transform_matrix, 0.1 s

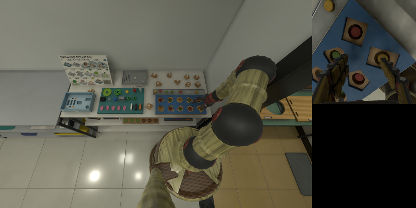R 411 -269 867, 20 13 -97, -79 -56 -24, 70. Base. Camera 34 177 1867, 41 -7 -91, -17 -99 0
matrix: 0.578 -0.791 0.201 0.411 -0.816 -0.563 0.133 -0.269 0.008 -0.241 -0.970 0.867; gripper: 0.070
base: 0.000 0.000 0.000

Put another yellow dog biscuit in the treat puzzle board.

matrix: 0.579 -0.787 0.213 0.412 -0.815 -0.562 0.138 -0.269 0.011 -0.254 -0.967 0.854
